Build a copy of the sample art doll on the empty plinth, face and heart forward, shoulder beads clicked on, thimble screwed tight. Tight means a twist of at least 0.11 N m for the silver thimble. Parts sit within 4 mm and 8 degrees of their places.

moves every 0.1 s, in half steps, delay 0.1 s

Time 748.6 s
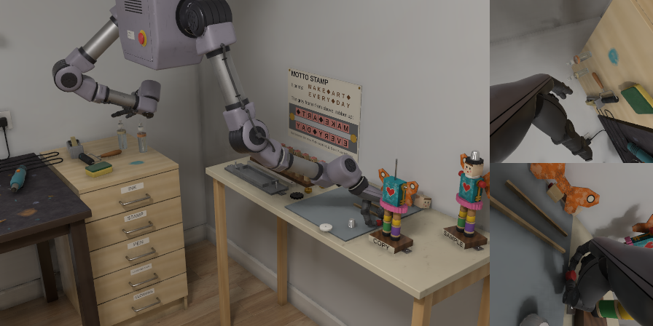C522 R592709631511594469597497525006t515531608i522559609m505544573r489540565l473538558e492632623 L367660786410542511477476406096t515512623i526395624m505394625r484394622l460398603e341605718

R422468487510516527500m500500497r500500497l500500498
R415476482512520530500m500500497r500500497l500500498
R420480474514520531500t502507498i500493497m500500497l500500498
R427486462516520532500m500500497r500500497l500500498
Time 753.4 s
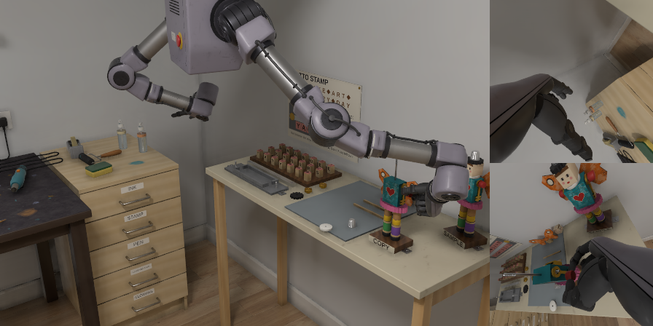C522 R601667597435531569570559540006t516531609i522559609m505545564r488542557l472540552e543608574 L430660779416542534453476415096t515512623i526395624m505394625r484394622l460398603e387605719

hold
Rt501503499i500497499m500499501
Rr500500501l500499501
R500500500
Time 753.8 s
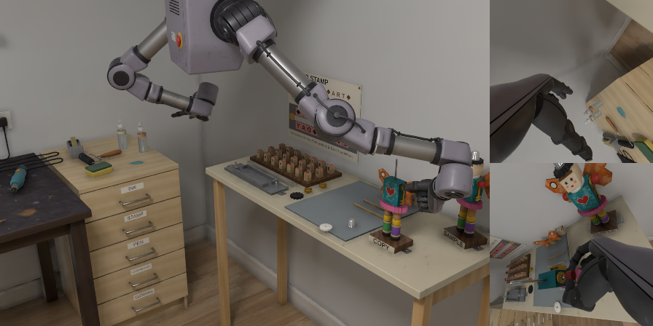C522 R601667598434530569569559541006t516531608i522559609m505544565r488542558l472540552e545607576 L430660778416542534453476415096t515512623i526395624m505394625r484394622l460398603e387605719

hold
hold
R498500503
R495500509500498500500
R493500512
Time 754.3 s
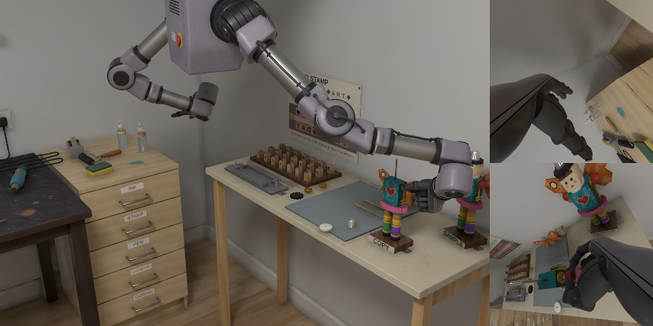C522 R601667598434530569569559540006t516531608i522559609m505544565r488542558l473539553e544607575 L430660778416542534453476415096t515512623i526395624m505394625r484394622l460398603e387605719

R493500512
R492500509
R495500509
hold
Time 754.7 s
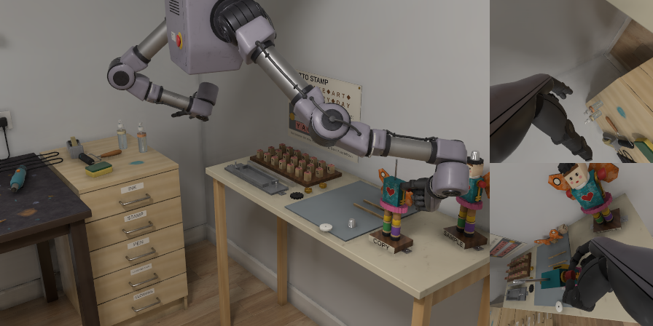C522 R600667600434530569569559541006t516531608i522559609m505544565r488542558l473539553e541609574 L430660778416542534453476415096t515512623i526395624m505394625r484394622l460398603e387605719

R499500502
hold
hold
hold
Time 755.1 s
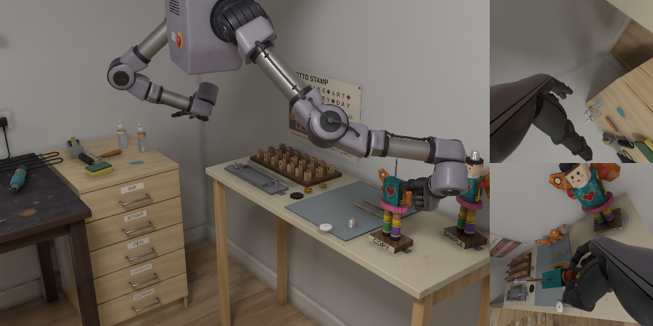C522 R599667601434530569569559541006t516531608i522559609m505544565r488542558l473539553e540610574 L430660778416542534453476415096t515512623i526395624m505394625r484394622l460398603e387605719

hold
R499500502
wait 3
Rt500502499i500498499
Rt501500500i500499500
Rt500499500i500501500
hold
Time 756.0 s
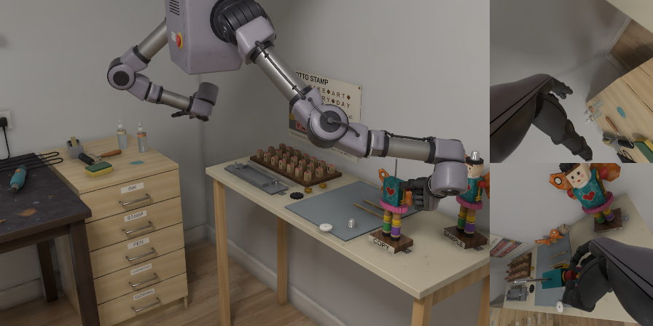C522 R599667601434530569569559541007t516530608i522559610m505544565r488542558l473539553e540610574 L430660778416542534453476415096t515512623i526395624m505394625r484394622l460398603e387605719

Rt500499500i500501500
Rt500499500i500502500
Rt500494501i501506500
R501500498t500495500i501507500m500500504r500499504l500499503
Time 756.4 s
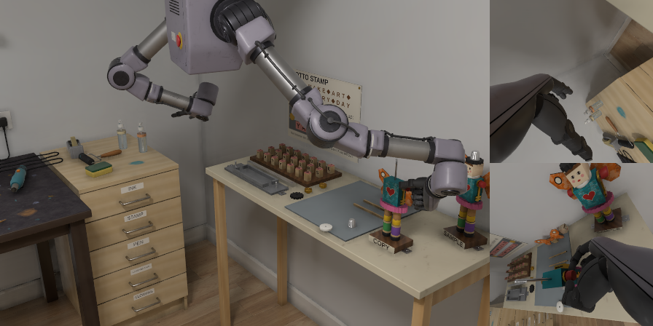C522 R599667601434530569569559541009t516529608i522561610m505544565r488542558l473539553e540610574 L430660778416542534453476415096t515512623i526395624m505394625r484394622l460398603e387605719

R505498491t500498500m500500506r500499505l500499504
R509496484i500502500m500500506r500499505l500499504
R509496480m500500505r500499504l500499503
R508498482
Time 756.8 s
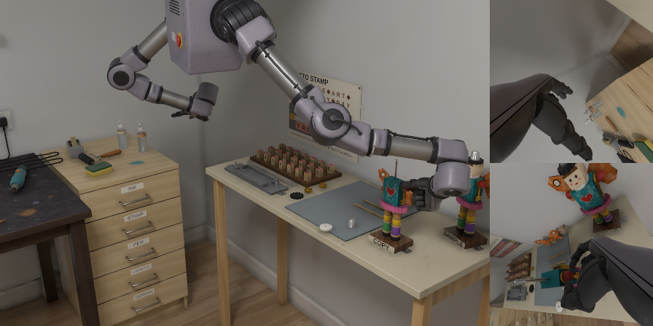C522 R601666598434530569569559541015t516525609i523567610m505544572r489541564l473538558e543608575 L430660778416542534453476415096t515512623i526395624m505394625r484394622l460398603e387605719

R504498489l500500502
hold
hold
hold
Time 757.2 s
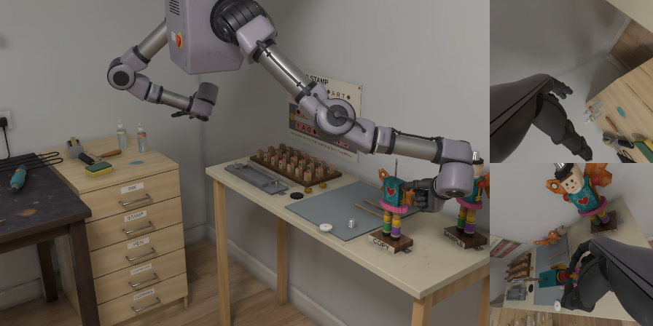C522 R601666597434530569569559541015t516525609i523567610m505544574r489540566l473538560e545607575 L430660778416542534453476415096t515512623i526395624m505394625r484394622l460398603e387605719

Rt500502500i500498500
Rt500505500i500495500
hold
Ri500495500
Ri500495500
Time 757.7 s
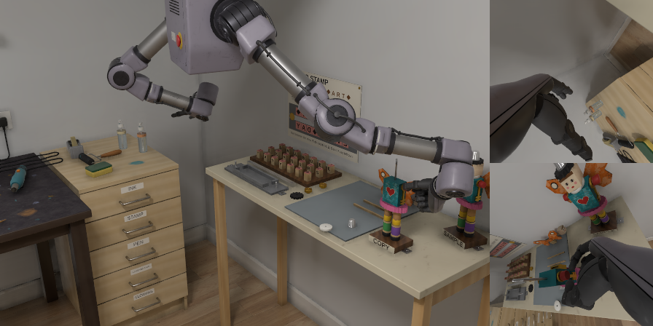C522 R601666597434530569569559541009t516530609i522563610m505544574r489540566l473538560e545607575 L430660778416542534453476415096t515512623i526395624m505394625r484394622l460398603e387605719

Rt500502500i500495500
Rt500503500i500495500
Rt500504500i500495500
R498498503t500504500i500495500
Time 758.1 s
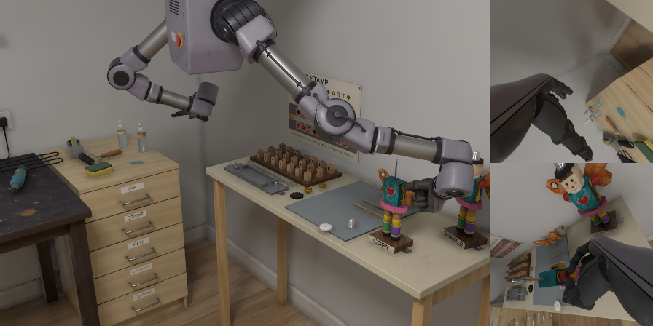C522 R601666597434530569569559541003t516532609i522556610m505544574r489540566l473538560e545607575 L430660778416542534453476415096t515512623i526395624m505394625r484394622l460398603e387605719

R495496509t500504500i500495500
R491494511t500504500i500496500
R490494513t500504499
R489498514t500505499
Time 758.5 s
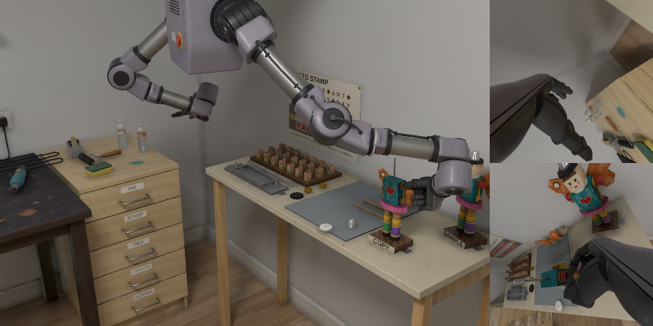C522 R600665598434530569569559541000t516537609i521550609m505544574r489540566l473538560e542608574 L430660778416542534453476415096t515512623i526395624m505394625r484394622l460398603e387605719

R488502516
R486504520t500504500
R483504520
R483506520t501503499i500497499l500500499
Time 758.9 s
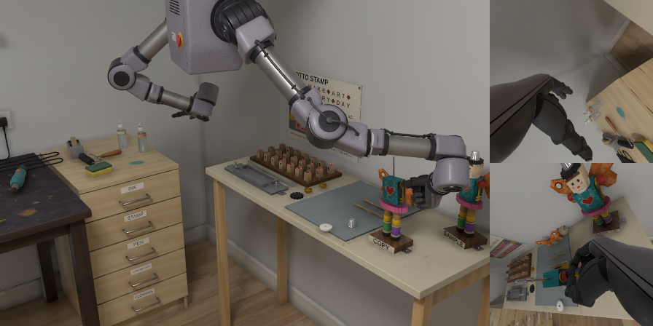C522 R600664599434531569570559540000t515540608i521550608m505544574r489540566l473538560e539610572 L430661778416543534453476415096t515512623i526395624m505394625r484394622l460398603e387605719

Rt502512493i499489493m500500498r500500498l500500498
Rt504519488i498482487m500500497r500500497l500500497
Rt505520487i499481486m500500497
Rm500500497r500500497l500500498
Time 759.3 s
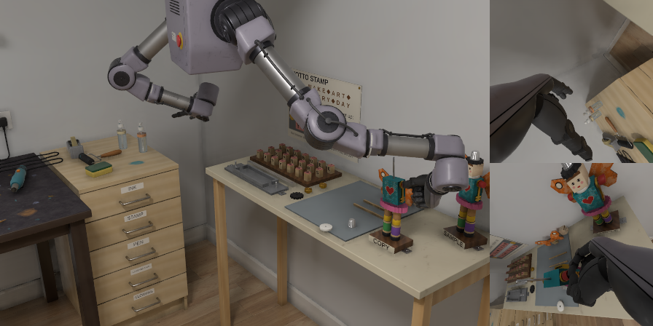C522 R600664600435530569570559540000t513543605i521549607m505544572r489540563l473538557e538610571 L430661778416543534453476415096t515512623i526395624m505394625r484394622l460398603e387605719

Rt507517490m500500497r500500497l500500498
Rt507514492i499486491m500500497l500500498
Rt504499504i500503505m500500497r500500497l500500498
Rt502495506i500506507r500501499l500501499
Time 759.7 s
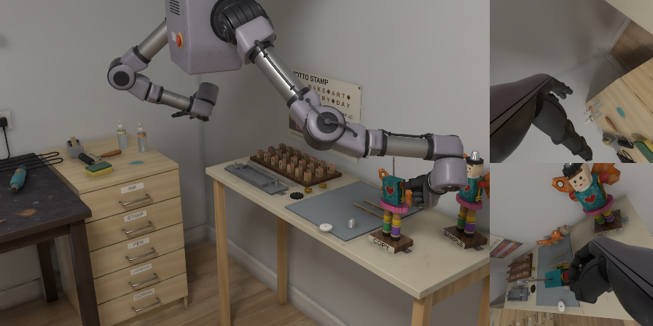C522 R599664601434530569570559540000t512550602i521542601m505544568r489540560l473538555e538610571 L430661778416542534453476415096t515512623i526395624m505394625r484394622l460398603e387605719

R494506503t504491506i501510508m500500501r500501500l500501500
R501508498t502482507i502522509m500500504r500500504l500500503
R503508495t501474505i503529508m500500506r500499506l500499505
R504508493t501472505i503532507m500500506
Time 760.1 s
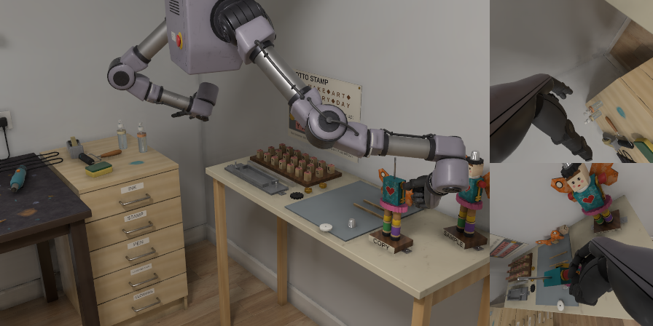C522 R600664599434530569569559541000t511542606i521548605m505544569r489541562l473538556e539610572 L430661778416542534453476415096t515512623i526395624m505394625r484394622l460398603e387605719

R504510493t504480502i503528503r500500503
R507506488t503490500i501513500l500500501
R496506479496498495500i500503500r500500501
R475510471492496490500i500498500
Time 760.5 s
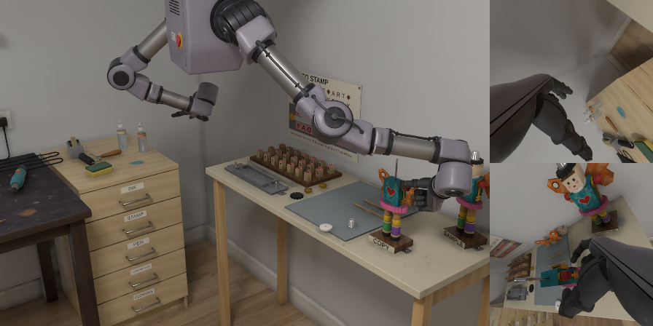C522 R601666597434530569569559541032t515515610i524581611m505544574r489540566l473537559e543608574 L430660778416542534453476415096t515512623i526395624m505394625r484394622l460398603e387605719

R441514465487492483500
R415516466485488475500
R402516470482484471500
R402516473482482468500
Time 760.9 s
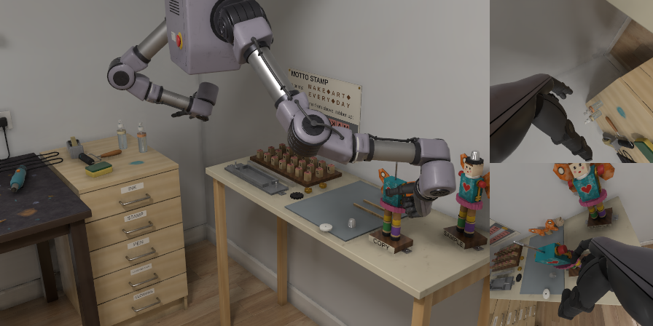C522 R585670589435549558575552541032t515515610i524579611m505544574r489540566l473537560e521609556 L430660779416542534453476415096t515512623i526395624m505394625r484394622l460398603e387605719

R412514476483484469500
R412514476483484469500
R415518482483484469500
R420522494482484468500
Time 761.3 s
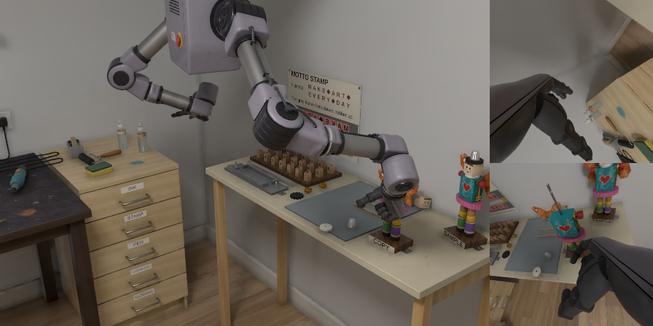C522 R569673585441567545580541544032t515515610i524579611m505544574r489540566l473537560e508598542 L430660778416542534454476415096t515512623i526395624m505394625r484394622l460398603e387605719

R427530517483484469500
R440536539483484469500
R456540560484484468500
R472540572485484466500
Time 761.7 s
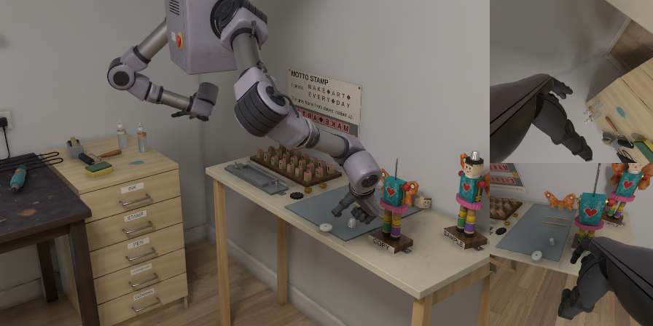C522 R556680589454584528582529549032t515515610i524579611m505544574r489540566l473537560e498587534 L430660778416542534453476415096t515512623i526395624m505394625r484394622l460398603e387605719

R484538579485484466500
R490538584483484467500
R491540585483484467500
R490542587484484468500
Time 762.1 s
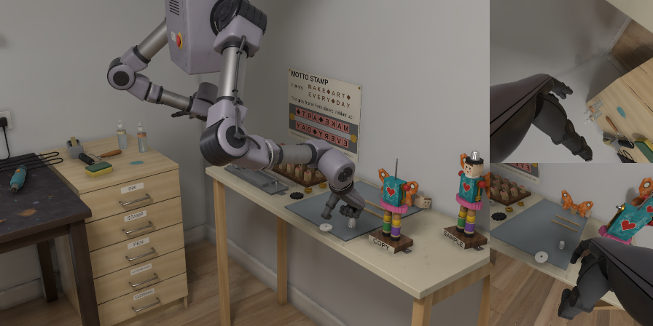C522 R553689605473595514581515556032t515515610i524579611m505544574r489540566l473537560e477611551 L430660778416542534453476415096t515512623i526395624m505394625r484394622l460398603e387605719

R488546591484484468500
R488550600484484468500
R490544587487488474500
R494534566494492483500
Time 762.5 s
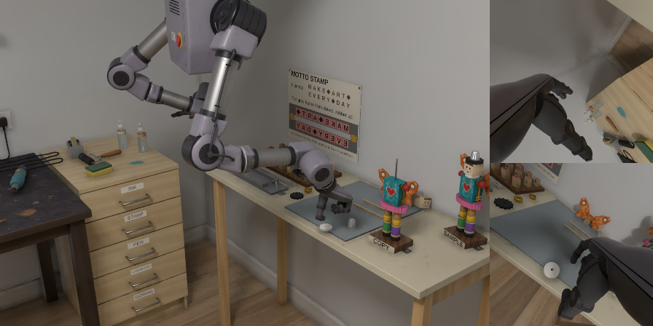C522 R552699624494600502577503564032t515515610i524579611m505544574r489540566l473537560e462628586 L430660779416542534453476415096t515512623i526395624m505394625r484394622l460398603e387605719

R498520536498496492500
R498508515
hold
hold
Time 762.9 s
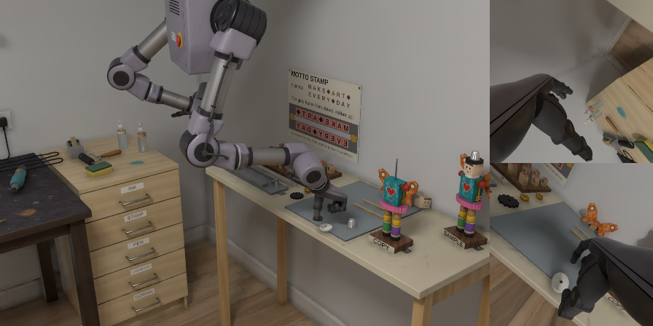C522 R551702631500600500575500566032t515515610i524579611m505544574r489540566l473537560e459630601 L430660779416542534453476415096t515512623i526395624m505394625r484394622l460398603e387605719

R501518498
R502534497
R500540496500498500500
R499534497
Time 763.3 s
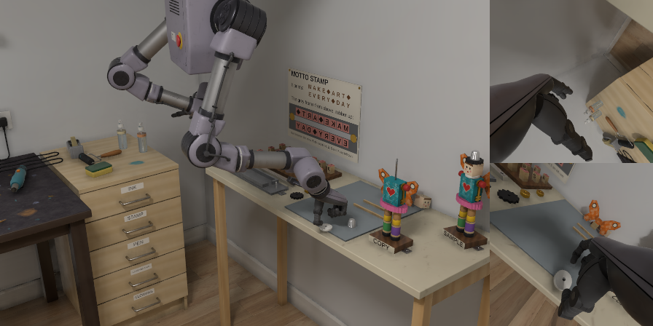C522 R552708630500600500575500566032t515515610i524579611m505544574r489540566l473537560e461631601 L430660779416542534453476415096t515512623i526395624m505394625r484394622l460398603e387605719

R498530499
R500522500
R502510501
hold
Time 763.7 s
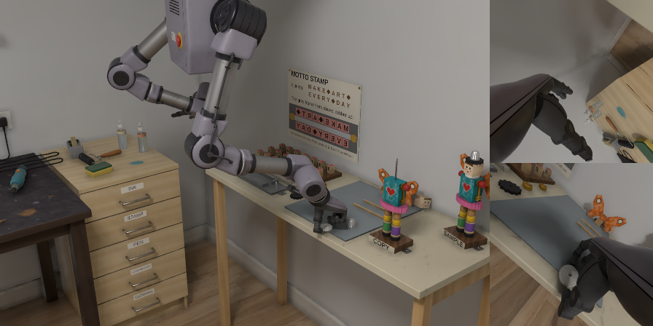C522 R552712630500600500575500567032t515515610i524578610m505544574r489540566l473537560e462632601 L430660779416542534453476415096t515512623i526395624m505394625r484394622l460398603e387605719

hold
R497502501t500501498i500498499
Rt500505498i499495499
Rt500505499
Rt500504500i499495500
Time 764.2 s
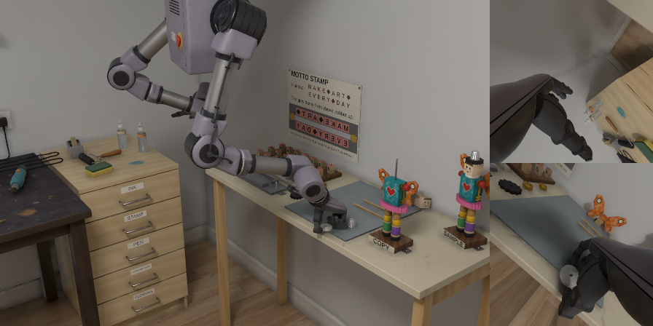C522 R551712630500600500575500567026t515518608i523574610m505544574r489540566l473537560e462632601 L430660779416542534453476415096t515512623i526395624m505394625r484394622l460398603e387605719

Rt500505500i499495500
Ri499495500
Rt500501500i500499500
Rt501501500i500497499m500500499r500500499l500500499
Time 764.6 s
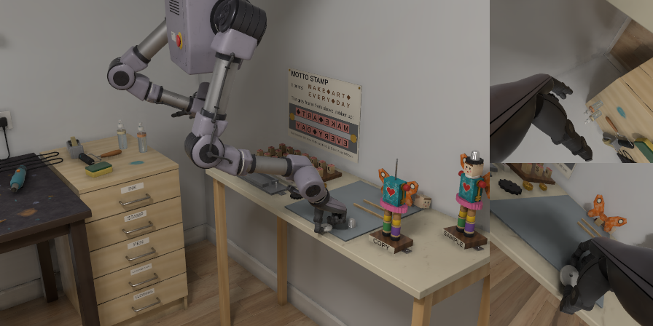C522 R551712630500600500575500567021t515521608i523571610m505544574r489540566l473537560e462632601 L430660778416542534453476415096t515512623i526395624m505394625r484394622l460398603e387605719

Rt501505499i500494498m500500497r500500497l500500498
R500500500t501508498i500492497l500500497
R500494500m500500497r500500497
R500486500t500509497i499492497m500500497r500500497l500500498
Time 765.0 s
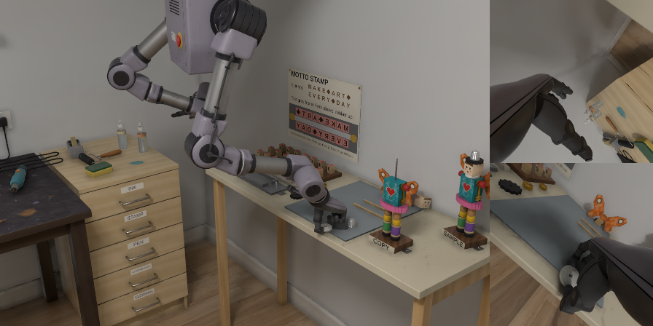C522 R551712630500600500575500567020t515521608i523569609m505544572r489540563l473537557e462632601 L430660778416542534453476415096t515512623i526395624m505394625r484394622l460398603e387605719

R504472498t501509498m500500497l500500498
R509458496500496500500m500500497r500500497l500500498
R523434488500492500500m500500497l500500498
R536414482500486500500m500500497r500501497l500501498
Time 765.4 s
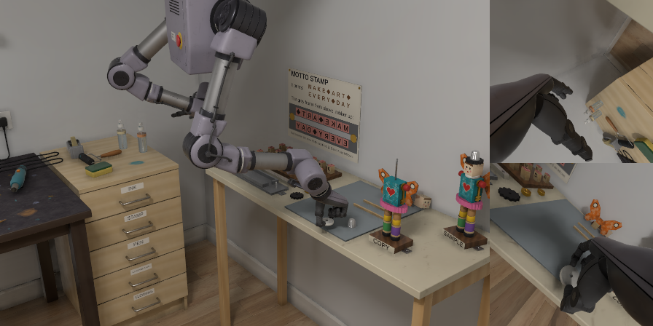C522 R553703629500600500573500569020t515521609i523569609m505544567r489540559l473537554e462631598 L430660779416542534453476415096t515512623i526395624m505394625r484394622l460398603e387605719

R546402476500482500500
R548404477500482500500m500500497r500501498l500501498
R548402477500480500500
R545404478502478501500
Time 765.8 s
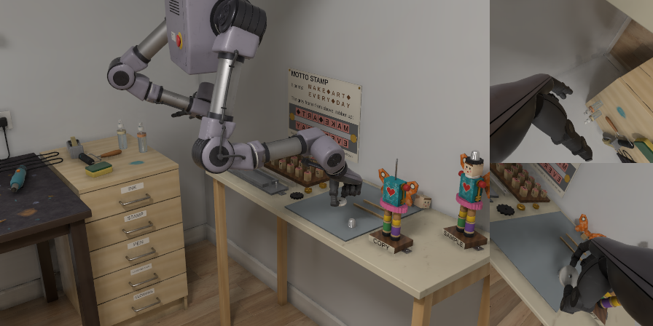C522 R563683625501600499563500577020t515522609i523569609m505544564r488542557l473539552e472630583 L430660779416542534453476415096t515512623i526395624m505394625r484394622l460398603e387605719

R546400476502478501500t501509496m500501499r500501499l500501499
R546402476501478503500
R547402479499478502500
R547404479500478500500
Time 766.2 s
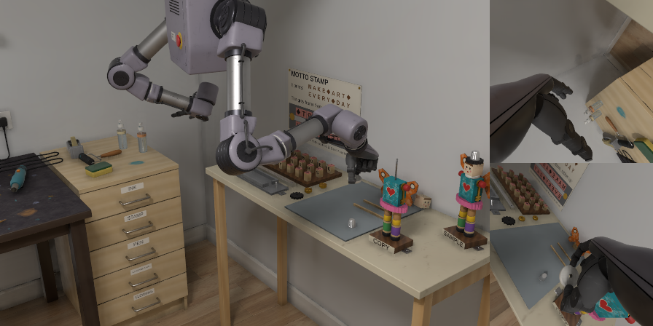C522 R572663620500600499550501587020t515522609i523569609m505545563r488542556l472540551e490621562 L430660778416542534453476415096t515512623i526395624m505394625r484394622l460398603e387605719

R552404475502480501500
R556414472502482501500
R569440466502484501500
R581466462500484500500
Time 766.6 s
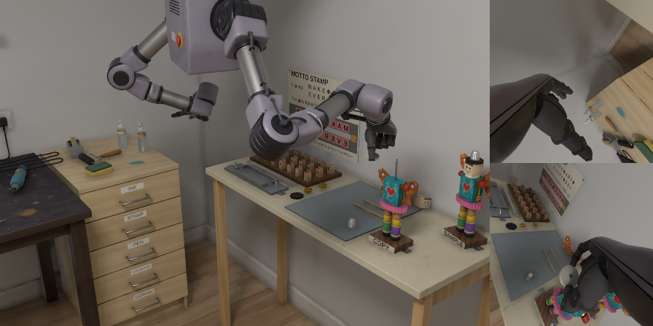C522 R582646615500600499539501592020t514522609i523569609m505545563r488542556l472540551e506606548 L430660778416542534453476415096t515512623i526395624m505394625r484394622l460398603e387605719

R574492465500488500500
R554506476
R527510486500498500500
hold
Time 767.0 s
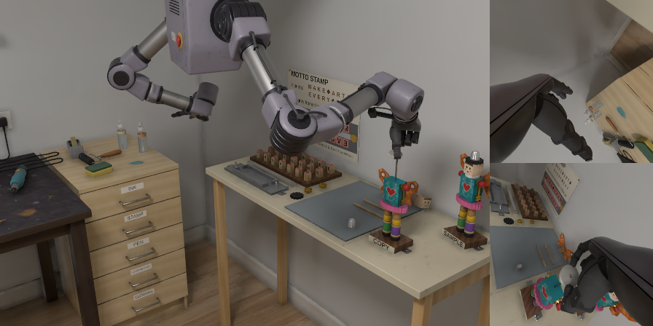C522 R596645608500600500532500595020t514522609i523569609m505545563r488542556l472540551e517605551 L430660779416542534453476415096t515512623i526395624m505394625r484394622l460398603e387605719

hold
hold
R501500503494500499500
R501498503488500497500
R501498505483500497500
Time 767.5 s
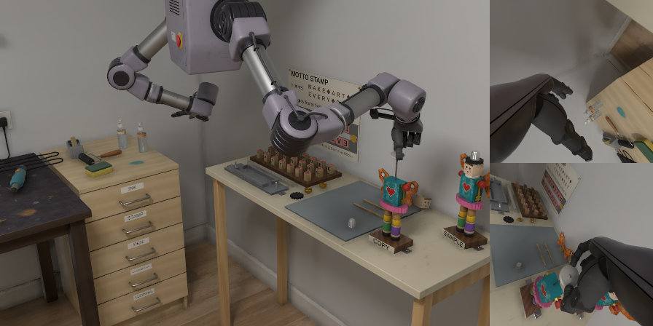C522 R596645608500600497532503595020t514522609i523569609m505545563r488542556l472540551e518607553 L430660778416542534453476415096t515512623i526395624m505394625r484394622l460398603e387605719

R501498503480500498500
R501498503482500499500
R501498503485500498500
Rt502509497i499493499l500501500
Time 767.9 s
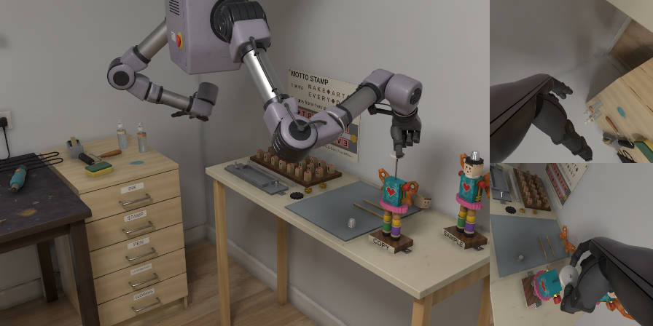C522 R596645608502599485532514594020t514522609i523569609m505545563r488542556l472540551e519614561 L430660778416542534453476415096t515512623i526395624m505394625r484394622l460398603e387605719

hold
hold
hold
R500502500503500499500
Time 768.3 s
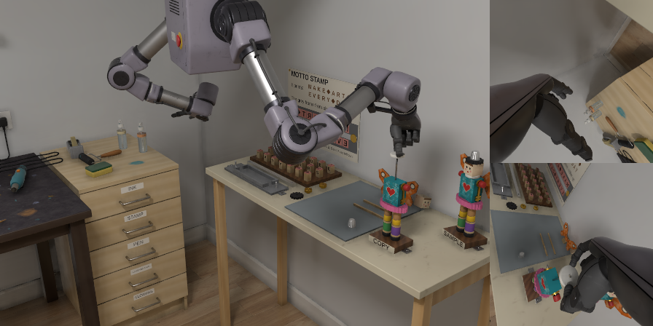C522 R596644608502598482532516593020t515522609i523569610m505545563r488542556l472540551e519615562 L430660778416542534453476415096t515512623i526395624m505394625r484394622l460398603e387605719

R500506500505500496500
R500514500
R500522500
R500540500
